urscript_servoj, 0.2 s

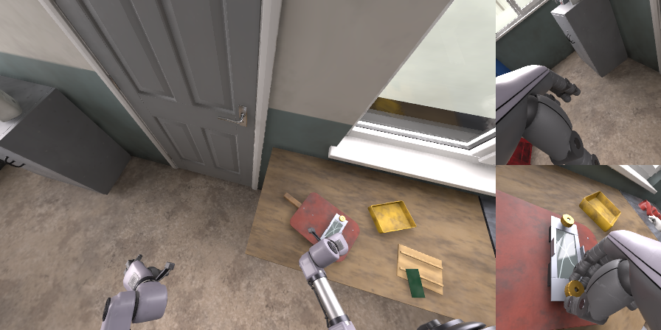R joints -30 0 96 -40 -68 101, 203 -376 58, 0 0 -100, 10 -100 0, 17, tips 15 29 124, 22 62 126, 5 61 125, -11 40 59, -27 37 54. L joints -32 26 130 164 75 -107, 294 325 179, 12 1 -99, -61 -79 -9, 96, tips 15 12 123, 26 -105 124, 5 -106 125, -16 -106 122, -40 -102 103. Torso joints 659. Base. Head -15 63. Camera 221 -16 953, 44 -12 -89, -26 -97 0
servoj([-0.5286, 0.0057, 1.6786, -0.6992, -1.1859, 1.7593]) # right
rq_move(209) # right
set_thumb([0.015, 0.029, 0.124]) # right
set_index([0.022, 0.062, 0.126]) # right
set_middle([0.005, 0.061, 0.125]) # right
set_ring([-0.011, 0.040, 0.059]) # right
set_little([-0.027, 0.037, 0.054]) # right
servoj([-0.5523, 0.4520, 2.2611, 2.8608, 1.3161, -1.8646]) # left
rq_move(0) # left
set_thumb([0.015, 0.012, 0.123]) # left
set_index([0.026, -0.105, 0.124]) # left
set_middle([0.005, -0.106, 0.125]) # left
set_ring([-0.016, -0.106, 0.122]) # left
set_little([-0.040, -0.102, 0.103]) # left
set_torso([0.659])
set_base([0.000, 0.000, 0.0000])
set_head([-0.2606, 1.0986])

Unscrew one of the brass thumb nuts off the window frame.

servoj([-0.6602, 0.0845, 1.7107, -0.6910, -0.8098, 1.4595]) # right
rq_move(249) # right
set_thumb([0.017, 0.050, 0.117]) # right
set_index([0.021, 0.049, 0.122]) # right
set_middle([0.005, 0.053, 0.122]) # right
set_ring([-0.011, 0.041, 0.057]) # right
set_little([-0.027, 0.038, 0.053]) # right
servoj([-0.5528, 0.4543, 2.2627, 2.8612, 1.3171, -1.8630]) # left
set_base([0.000, 0.000, 0.0004])
